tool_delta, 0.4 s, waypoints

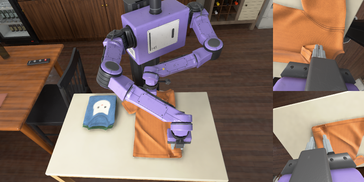R 113 812 345, 0 100 0, -100 0 6, 30. L 15 846 645, 0 100 0, 3 0 100, 3. Base. Camera 894, -7 76 64, 100 9 0

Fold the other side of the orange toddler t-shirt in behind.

R500500500 L509505497500500500498 B500500500
